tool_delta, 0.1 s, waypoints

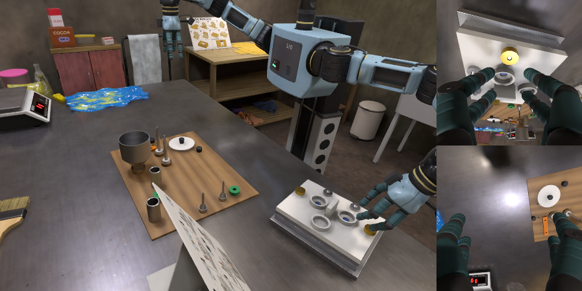R -173 244 1085, 0 100 0, 34 0 -94, 112, tips 19 -66 131, 19 66 131, -19 66 131, -19 -66 131. L 381 459 448, -36 91 23, -53 0 -85, 37, tips 18 27 131, 19 -26 131, -19 -26 131, -19 27 131. Base. Camera 578, 2 53 85, 100 -4 0

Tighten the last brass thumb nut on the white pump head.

R500500500500500500500 L500499501499500497499i500500500m500500500r500500500 B500500500
